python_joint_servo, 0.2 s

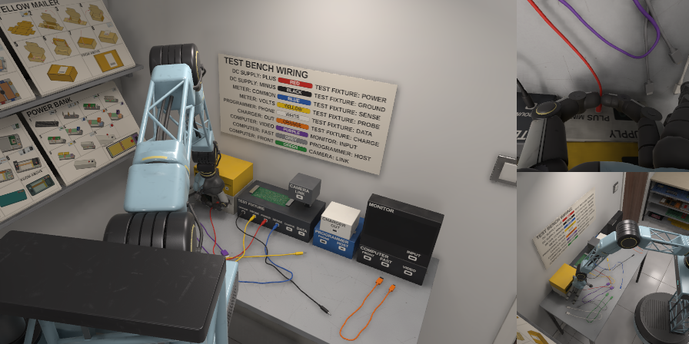R joints -13 66 -5 84 7 20 -68, 842 122 37, 18 0 -98, 28 96 5, 0, tips 0 -15 159, 30 126 156, 0 6 161, -30 127 155. Torso joints 678. Base. Camera -403 -237 975, 85 12 -52, 15 -99 2
arm.servo_j([-0.222, 1.147, -0.085, 1.469, 0.117, 0.349, -1.194])
arm.gripper.move(0.000)
arm.move_thumb(0.000, -0.015, 0.159)
arm.move_index(0.030, 0.126, 0.156)
arm.move_middle(0.000, 0.006, 0.161)
arm.move_ring(-0.030, 0.127, 0.155)
torso.move(0.678)
base.move(0.000, 0.000, 0.000)

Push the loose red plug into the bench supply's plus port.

arm.servo_j([-0.219, 1.148, -0.085, 1.460, 0.115, 0.350, -1.198])
arm.move_thumb(0.000, -0.011, 0.157)
arm.move_middle(0.000, 0.000, 0.157)
arm.move_ring(-0.030, 0.128, 0.153)
